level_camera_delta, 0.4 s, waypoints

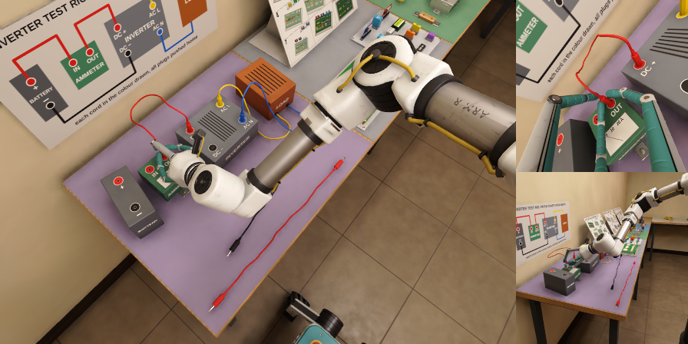R -228 732 441, -57 55 61, 54 81 -22, 15, tips 0 -13 199, 17 6 200, -9 3 199. Base. Camera 819, 3 88 47, 100 -3 0

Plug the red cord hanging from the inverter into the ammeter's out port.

R500489503443499447512t500495500i500503500m491508500 B500500500
